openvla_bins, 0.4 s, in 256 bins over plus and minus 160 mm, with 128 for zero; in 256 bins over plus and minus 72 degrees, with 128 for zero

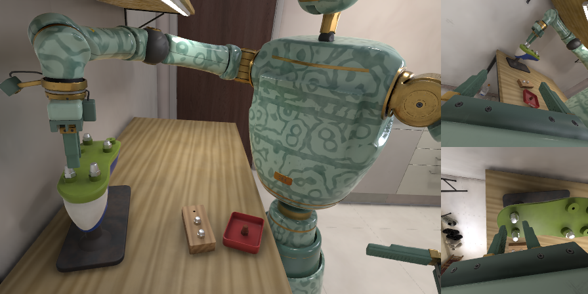R -289 19 505, -11 91 39, -40 -40 82, 34. L 211 194 333, -94 -7 32, 27 -71 65, 110. Base. Camera 497, 8 -91 -41

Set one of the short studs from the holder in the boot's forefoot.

166 123 138 105 130 145 78 128 128 128 128 128 128 255 128 128 128
